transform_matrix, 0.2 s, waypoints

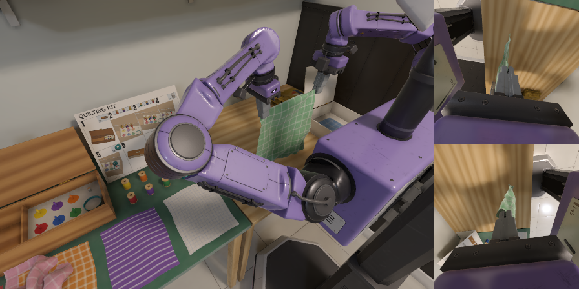R 340 -125 346, 3 8 -100, -100 -6 -4, 2. L 338 125 339, 0 -22 -98, 100 0 0, 2. Base. Camera -65 541 717, 64 -38 -67, -53 -85 -2
right matrix: 0.064 -0.997 0.032 0.340 -0.995 -0.061 0.082 -0.125 -0.080 -0.037 -0.996 0.346; gripper: 0.002
left matrix: -0.004 1.000 -0.001 0.338 0.976 0.004 -0.219 0.125 -0.219 -0.002 -0.976 0.339; gripper: 0.002
base: 0.000 0.000 0.000

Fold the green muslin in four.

right matrix: 0.048 -0.998 0.028 0.339 -0.996 -0.046 0.078 -0.124 -0.077 -0.032 -0.997 0.345; gripper: 0.003
left matrix: -0.005 1.000 0.004 0.338 0.978 0.006 -0.206 0.126 -0.206 0.003 -0.978 0.340; gripper: 0.003
